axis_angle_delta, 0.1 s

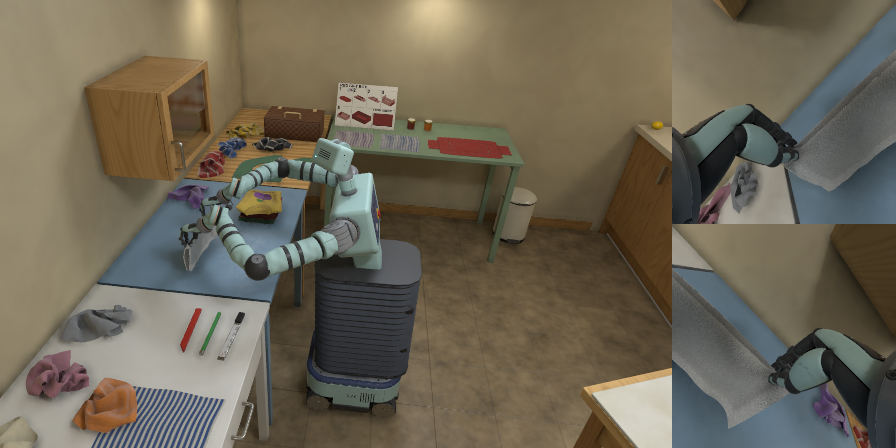R 691 -9 139, 25 0 -97, 97 0 25, 1, tips 13 30 104, 18 43 106, 4 43 106. L 696 194 141, 26 1 -97, -97 0 -26, 1, tips 12 -30 105, 18 -43 106, 3 -43 107. Base. Camera 13 1661 1227, 6 -84 -54, -99 -10 5

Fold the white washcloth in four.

right position: 0.8 0.0 0.0; rotation: -0.12 -0.99 0.02 0.9; gripper: 0.0; thumb: 0.5 3.7 -2.2; index: -0.4 -2.7 -1.6; middle: 0.0 -1.5 -0.9
left position: 0.9 0.0 0.0; rotation: -0.05 -1.00 0.05 0.6; gripper: 0.0; thumb: 0.6 -4.1 -2.4; index: -0.4 2.8 -1.6; middle: 0.2 1.5 -0.9
base: 0.0 0.0 0.0
